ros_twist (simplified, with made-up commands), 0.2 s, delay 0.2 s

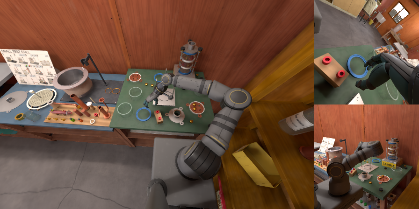R 377 221 82, 0 0 -100, -39 92 0, 44, tips 13 11 104, 18 68 105, 3 68 106. Base. Camera 10 163 667, 54 3 -84, 6 -100 0

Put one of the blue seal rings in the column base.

twist: {linear: {x: -0.005, y: 0.003, z: -0.001}, angular: {x: 0.00, y: 0.00, z: 0.05}}
gripper: {position: 0.044}
thumb: {thumb_x: 0.000, thumb_y: 0.000, thumb_z: 0.000}
index: {index_x: 0.000, index_y: 0.000, index_z: 0.000}
middle: {middle_x: 0.000, middle_y: 0.000, middle_z: 0.000}
cmd_vel: {linear: {x: 0.000, y: 0.000}, angular: {z: 0.00}}
